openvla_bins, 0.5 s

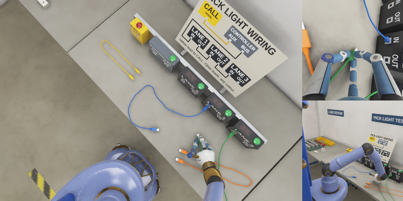R 246 205 1104, -10 -61 79, 81 -51 -29, 13, tips 0 -15 146, 10 6 144, -12 10 146. Base. Camera 1143, -1 -17 -98

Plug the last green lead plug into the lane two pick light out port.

127 125 118 128 128 130 0 128 129 127 127 127 128 129 125 127 128 128 128
